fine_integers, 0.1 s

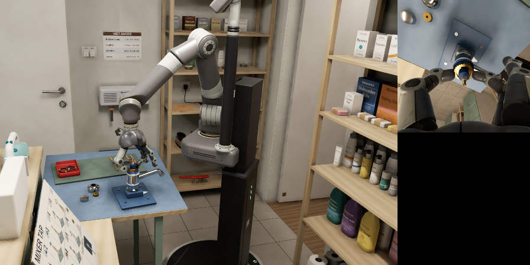R 265 400 145, -1 -3 -100, -35 -94 4, 35, tips 0 -30 159, 30 95 177, 0 28 161, -30 95 176. Base. Camera -563 1661 834, 37 -87 -33, -91 -40 5
26530,40003,14462,30581,-5460,-128,3465,0,-3022,15856,3034,9452,17656,0,2773,16078,-3034,9495,17571,0,0,0

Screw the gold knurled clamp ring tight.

26532,40027,14445,30576,-5456,-121,1972,0,-2120,15455,3034,9519,17591,0,1177,15378,-3034,9501,17565,-11,12,1
